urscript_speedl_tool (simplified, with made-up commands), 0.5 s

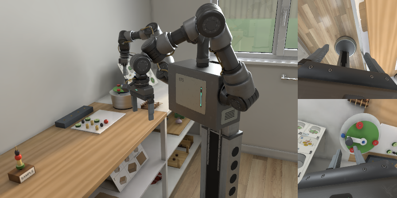R -202 514 1971, -7 100 -5, 2 -5 -100, 37. L -44 444 1043, 0 100 0, -57 0 82, 110. Base. Camera 743, -1 34 94, 100 4 0

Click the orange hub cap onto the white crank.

right: speedl(in_tool([-0.014, -0.014, -0.005, 0.08, 0.13, -0.28]), a=5)
right: rq_move(169)
left: speedl(in_tool([0.000, 0.000, 0.000, 0.00, 0.00, 0.00]), a=5)
left: rq_move(0)
set_base([0.000, 0.000, 0.000])
